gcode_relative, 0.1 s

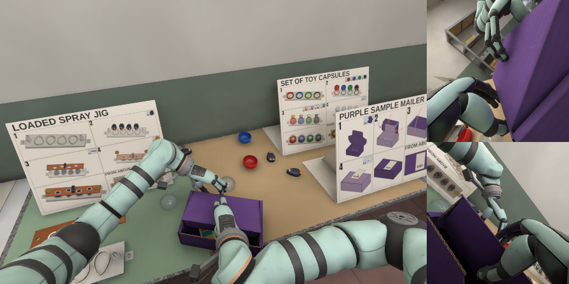R 382 42 898, 39 9 -91, 89 21 41, 53, tips 13 8 105, 18 73 105, 3 73 105. L 485 74 858, -3 -34 -94, 8 93 -35, 33, tips 13 -17 105, 18 -62 105, 3 -62 105. Base. Camera 128 14 1407, 73 12 -67, 15 -99 -1

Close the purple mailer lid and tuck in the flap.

T1 G91 G1 X-1.4 Y-0.2 Z0.8 A-0.6 B2.1 C0.0 S76.9
T1 M100 (thumb) 0.0 -5.5 -0.8
T1 M100 (index) -0.1 2.4 0.0
T1 M100 (middle) 0.0 3.7 0.0
T2 G91 G1 X0.0 Y0.0 Z0.0 A0.0 B0.0 C0.0 S33.2
